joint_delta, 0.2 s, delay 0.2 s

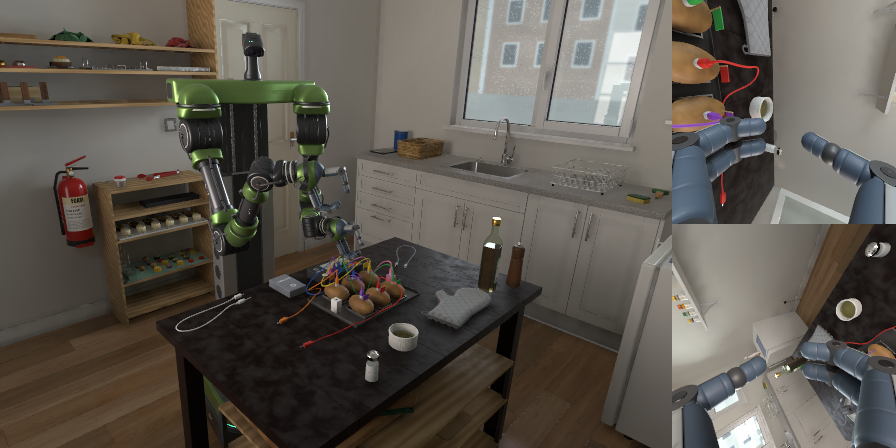R joints -3 28 117 54 -58 155, 672 -33 1223, 56 64 -52, -39 -36 -85, 34, tips 0 -26 129, 12 24 131, -12 25 131. L joints -30 -21 124 81 39 82, 518 152 982, 88 23 -41, 43 -1 90, 34, tips 0 26 130, 12 -26 130, -12 -25 131. Torso joints 593. Base. Camera 1618 -719 1549, -78 54 -32, 57 82 2

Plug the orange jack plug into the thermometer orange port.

R500500500500500500501t500500500i500500500m500500500 L511473499451343436501t500500500i500500500m500500500 B500500500
